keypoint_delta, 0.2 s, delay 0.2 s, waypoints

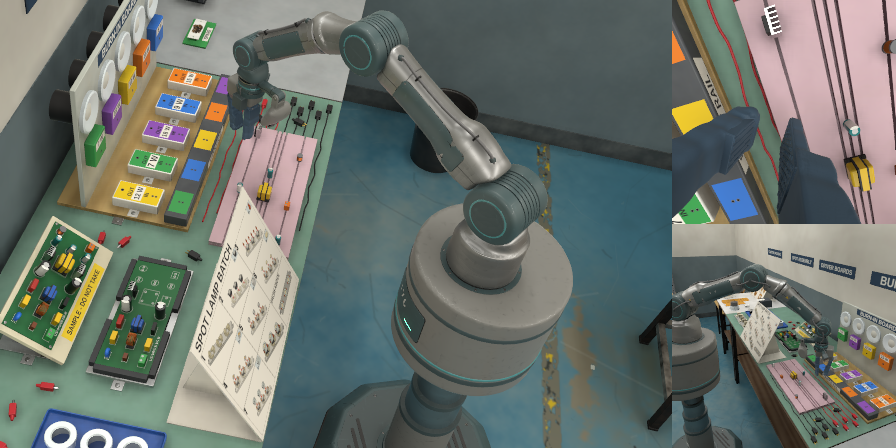R -13 1421 1611, 0 100 -1, 75 0 -67, 23. Base. Camera 1523, 11 73 68, 99 -15 0

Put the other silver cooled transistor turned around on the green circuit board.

R522503550494500491507500512 B500501500
